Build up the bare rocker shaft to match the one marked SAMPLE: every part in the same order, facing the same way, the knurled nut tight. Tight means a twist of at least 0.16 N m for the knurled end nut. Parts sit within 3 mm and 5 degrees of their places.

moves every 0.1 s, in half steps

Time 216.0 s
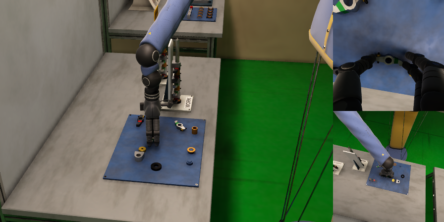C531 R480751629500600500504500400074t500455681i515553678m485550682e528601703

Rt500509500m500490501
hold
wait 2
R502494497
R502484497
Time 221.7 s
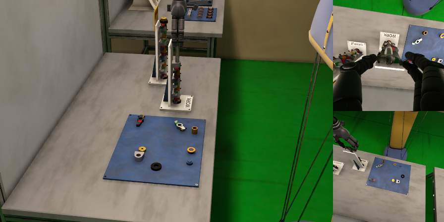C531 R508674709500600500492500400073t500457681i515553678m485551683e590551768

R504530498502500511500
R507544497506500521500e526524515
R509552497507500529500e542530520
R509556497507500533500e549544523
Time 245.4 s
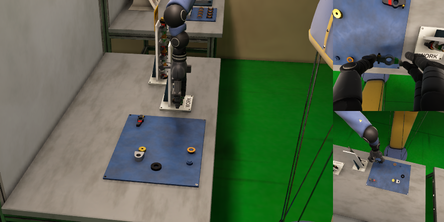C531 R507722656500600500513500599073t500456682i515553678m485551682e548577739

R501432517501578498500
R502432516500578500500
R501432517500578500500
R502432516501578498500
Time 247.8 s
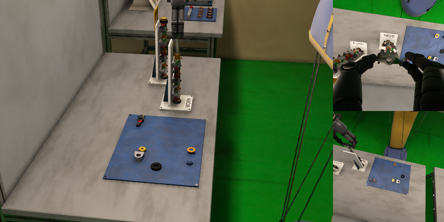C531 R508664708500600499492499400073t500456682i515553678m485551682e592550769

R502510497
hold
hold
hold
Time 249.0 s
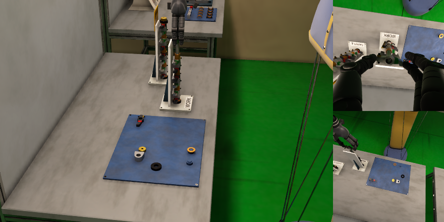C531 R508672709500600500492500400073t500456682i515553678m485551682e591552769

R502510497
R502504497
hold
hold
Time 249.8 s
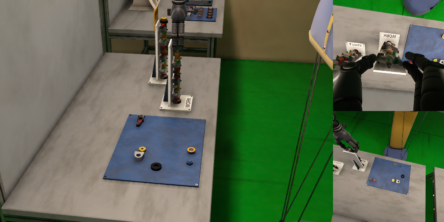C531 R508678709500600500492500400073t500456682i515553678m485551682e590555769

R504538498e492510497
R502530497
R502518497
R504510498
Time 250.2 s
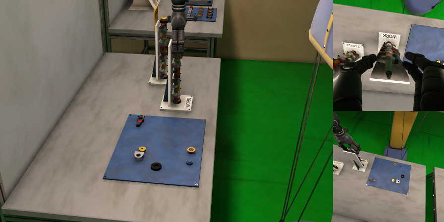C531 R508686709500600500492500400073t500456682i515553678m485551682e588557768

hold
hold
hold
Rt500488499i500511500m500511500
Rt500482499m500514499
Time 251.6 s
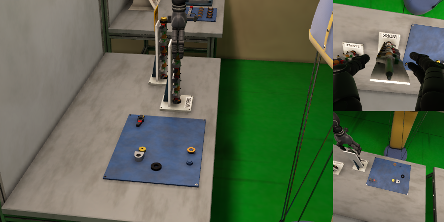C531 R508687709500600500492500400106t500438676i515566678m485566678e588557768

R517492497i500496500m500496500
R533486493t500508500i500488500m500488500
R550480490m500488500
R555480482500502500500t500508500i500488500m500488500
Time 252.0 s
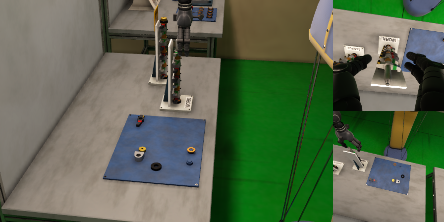C531 R514684708500600500492500400091t500443676i515557678m485557678e593557770

R545494453500510500500t500505500i500488500m500488500
R530514426500518500500i500488500m500488500e465500484
R509528407501522498500t500504500i500488500m500488500e432502469
R490534400498524499500t500511500i500488500m500488500e418514458
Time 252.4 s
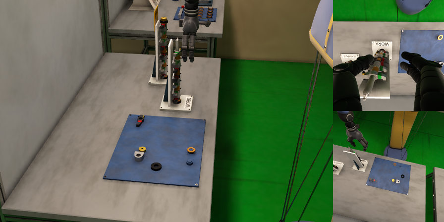C531 R520688691500600500478500402070t500449676i515542678m485542678e586558767

R486538397498526499500t500512500i500488500m500488500
R486538402500526500500t500512500i500495500m500495500
R480536403499526502500t500511500i500495500m500495500
R474538406499528502500t500502500e417524440
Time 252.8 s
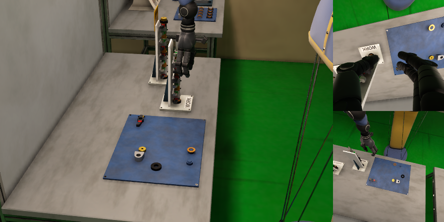C531 R516696673500600501461501408049t500462677i515534678m485534678e566563755

R465538407499530502500t500503499i500494499m500494499
R455540408499530502500t500501500i500499500m500499500
R450542412498530499500t500505499i500498499m500498499
R446536414499532502500t500502500i500501500m500501500e434534430
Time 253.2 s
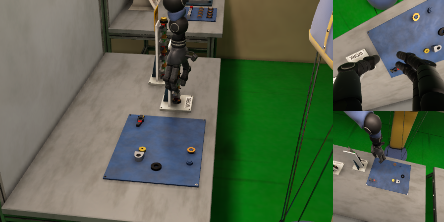C531 R505707650501600500439501421041t500466676i515530678m485530678e548569739

R448536415499532502500i500499500m500499500e438532428
R448536415499530502500t500503500i500497500m500497500
R448538415499532502500t500500501i500500501m500500501
R445538416501532503500t500500501i500502501m500501501
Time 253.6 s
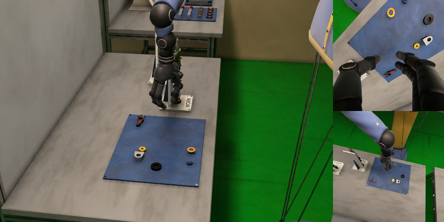C531 R493715632501600500421501438039t500468676i515529678m485529678e534577721

R447538417501530503500i500503500e455542420
R446538414501532503500e459544417
R445538416501532503500e465544419
R446538414499532502500e466546413
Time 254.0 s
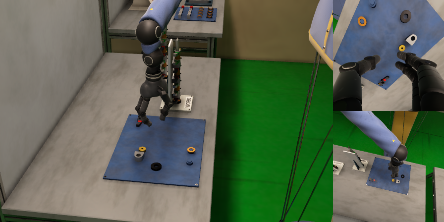C531 R482723616501600500410501456041t500467677i515531678m485530678e524587702

R447538417499530502500e470546411
R449538418501530503500e476546412
R453540426501528503500e481546416
R462542439501522503500e490544428
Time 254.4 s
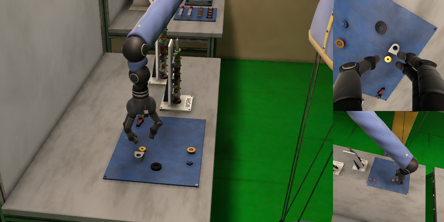C531 R471732599501600500403501478042t500467677i515531678m485530679e518596682

R474542459499516504500e495540446
R487540480499508504500e501532469
R496528495
R501516498
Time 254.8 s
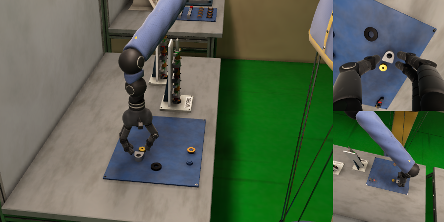C531 R467742593500600500401500485042t500467677i515531678m485530679e518603674

hold
hold
hold
R503498499
hold
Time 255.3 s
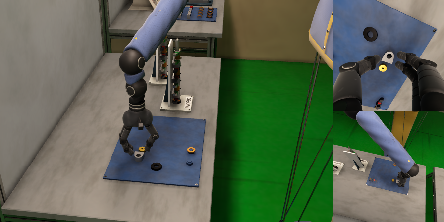C531 R467742593500600500401500485042t500467677i515531678m485530679e518603674

R503498502
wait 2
R501498498
hold
R501500498
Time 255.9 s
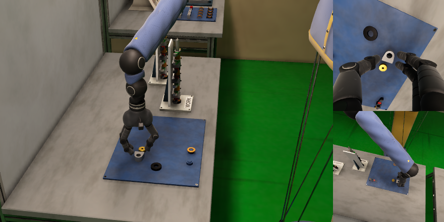C531 R467742593500600500401500485042t500467677i515531678m485530679e518603674

R501510498
R501524498
R501532498
R501532498
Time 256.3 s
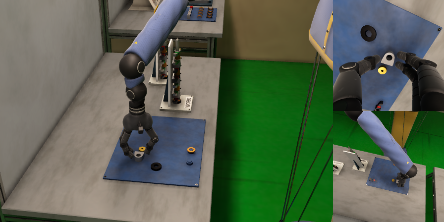C531 R467746593500600500401500485042t500467677i515531678m485530679e519607673

R500522500
R503514499
hold
hold
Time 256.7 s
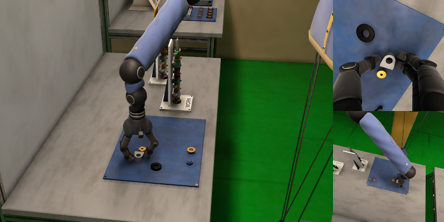C531 R467751593500600500401500485042t500467677i515531678m485530679e519609671

hold
R501498498
hold
R499498497
hold
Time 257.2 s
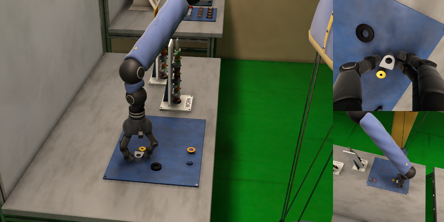C531 R467751593500600500401500485042t500467677i515531678m485530679e519609671

R502496497
hold
hold
Rt500504501m500497500
Rt500503501m500497501
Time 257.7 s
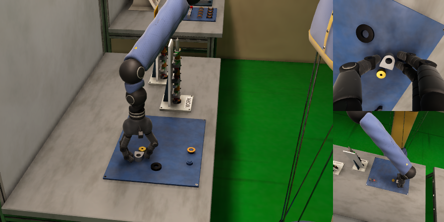C531 R467751593500600500401500485041t500468677i515531678m485530679e519609671

Rt500503501
Rt500503501m500497501
Rt500503501
Rt500504501m500497501
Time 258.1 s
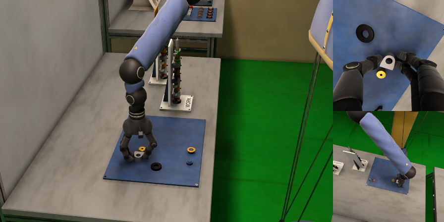C531 R467751593500600500401500485034t500472679i515531678m485526680e519609671

Rt500505500m500497501
Rt500505500
Rt500506499m500496500
hold
Rm500495499
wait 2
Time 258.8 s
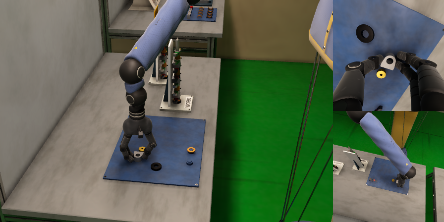C531 R467751593500600500401500485032t500475679i515531678m485527681e519609671

R501490498
R503478499e494486498
R502462501
R504448505500498500500
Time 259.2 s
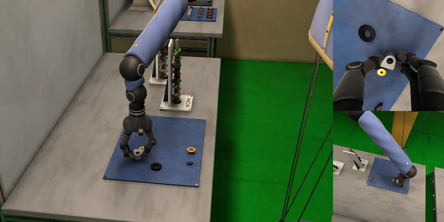C531 R467747593500600500401499485032t500475679i515531678m485527681e519606673

R510432521501490498500
R518424538501480498500e498446549
R522420558500472500500e504436567
R527420571501466498500e511436577
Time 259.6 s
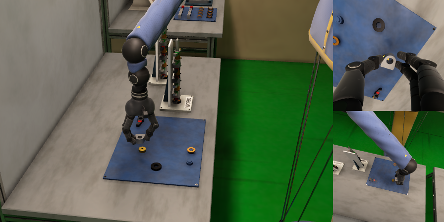C531 R470732601499600500404499472032t500475679i515532678m485527681e519594685

R529422576501464498500e516436578
R529424576501464498500e522438579
R529422576499464497500e526440577
R529422576499464497500e530440575
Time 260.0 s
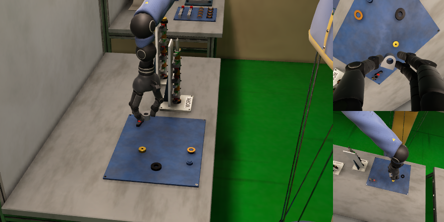C531 R476716619499600500415499447032t500475679i515532678m485527681e524580703

R529422576501464498500e532436571
R529422576501464498500
R530424575501464498500
R529422576502464497500
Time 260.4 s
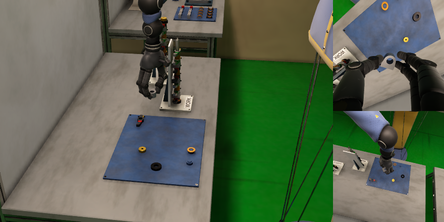C531 R481699636499600499433499426032t500475679i515532678m485527681e533566720

R529424576502464497500e546444561
R530422575501464498500e552444563
R530422575501462498500e556450564
R529422576501462498500e560454561
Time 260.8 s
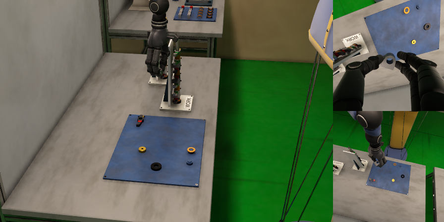C531 R487683653499600500456499410032t500475679i515532678m485527681e545554735

R529424576501464498500e562460558
R529428579501466498500e568462560
R530432582501466498500
R532438586501466498500
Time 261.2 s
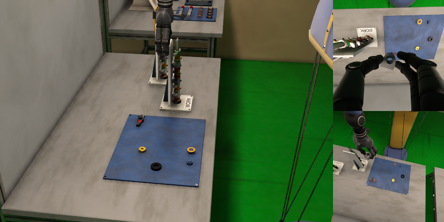C531 R494668670499600499481499402032t500475679i515532678m485527681e560545749

R536448591501468498500
R538460595501472498500e582490554
R537472599503476499500e581496549
R537482599503478499500e582510550
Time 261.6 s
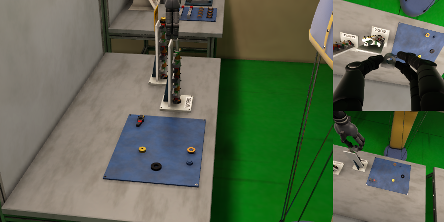C531 R501659692499600499503499400032t500475679i515532678m485527681e579543762

R535496593501480498500e575516542
R531506580501482498500
R520518549
R508524517503496499500
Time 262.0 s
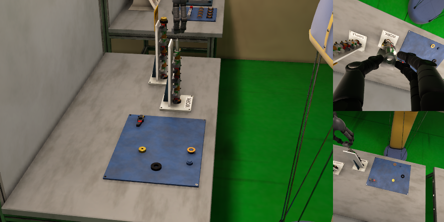C531 R507661709500600499515499401032t500475679i515532678m485527681e593547769

R501520498
R501510496
hold
hold
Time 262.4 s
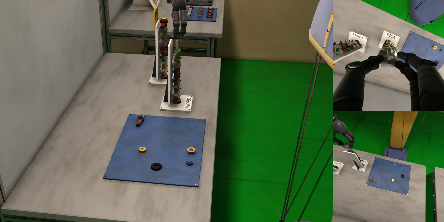C531 R507664709500600500516500401032t500475679i515532678m485527681e592548769

hold
hold
R502498497
hold
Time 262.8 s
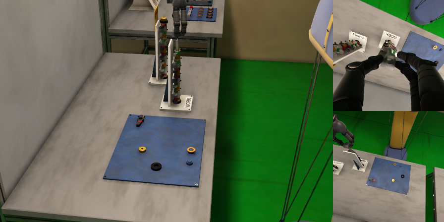C531 R507664710500600500516500401032t500475679i515532678m485527681e592548769

hold
R503496495
hold
R502496497
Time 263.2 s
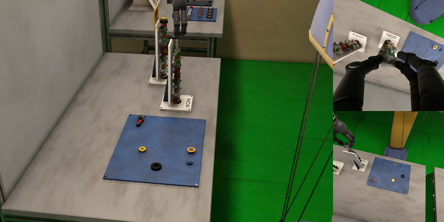C531 R507664709500600500516500401032t500475679i515532678m485527681e592548769

hold
hold
R503506499
R504516501
R504518498
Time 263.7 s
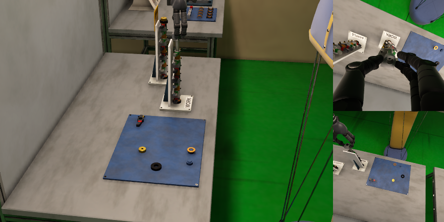C531 R507666709500600500516500401032t500475679i515532678m485527681e592549769

R502516497
R501516498
R503514499
R502512497
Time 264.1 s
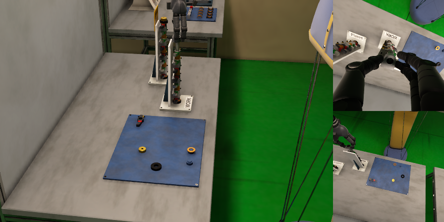C531 R507671709500600500516500401031t500475679i515532678m485527681e591550769

R502510497
hold
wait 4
R503496499
hold
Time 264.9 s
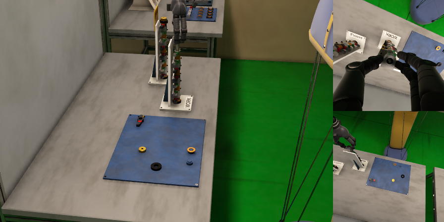C531 R507672710500600500516500401031t500475679i515532678m485527681e590551769

hold
R504510498e497498498
R504524498
R502530497
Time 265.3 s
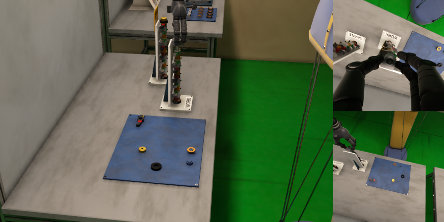C531 R507675710500600500516500401031t500476679i515532678m485527681e590551768

R502530497
R502524497
R501512498
R501504498
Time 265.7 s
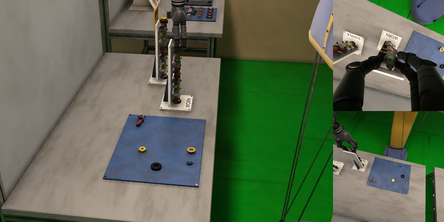C531 R507681710500600500516500401031t500476679i515532678m485527681e588553768

R502498497
hold
hold
Rt500497499i500505500m500505500
